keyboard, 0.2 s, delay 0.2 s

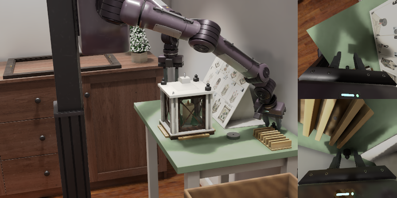R 478 662 1636, 30 87 40, -81 1 59, 38. L 83 549 1935, 0 100 0, 97 0 -26, 38. Base. Camera 682, -1 31 95, 100 4 0

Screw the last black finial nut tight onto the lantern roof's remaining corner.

R> x37
